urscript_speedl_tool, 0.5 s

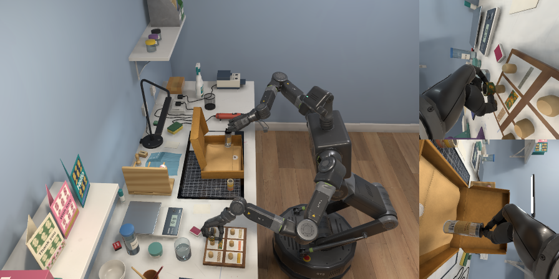R 53 1229 1612, -70 60 39, -58 -17 -79, 0, tips 16 40 124, 17 52 126, 6 45 64, -10 43 57, -22 42 52. L -60 1381 975, -18 84 -51, 94 0 -33, 16, tips 17 -25 106, 17 -67 108, 6 -45 63, -10 -43 56, -22 -42 51. Base. Camera 1436, -3 63 78, 100 5 0

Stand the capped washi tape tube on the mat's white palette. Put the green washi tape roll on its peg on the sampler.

speedl(in_tool([0.000, 0.000, 0.000, 0.00, 0.00, 0.00]), a=5) # right
rq_move(255) # right
set_thumb([0.000, 0.000, 0.000]) # right
set_index([0.000, 0.000, 0.000]) # right
set_middle([0.000, 0.000, 0.000]) # right
set_ring([0.000, 0.000, 0.000]) # right
set_little([0.000, 0.000, 0.000]) # right
speedl(in_tool([0.020, 0.005, 0.034, 0.03, -0.01, -0.02]), a=5) # left
rq_move(253) # left
set_thumb([0.000, 0.000, 0.000]) # left
set_index([0.000, 0.000, 0.000]) # left
set_middle([0.000, 0.000, 0.000]) # left
set_ring([0.000, 0.000, 0.000]) # left
set_little([0.000, 0.000, 0.000]) # left
set_base([0.000, 0.000, 0.000])
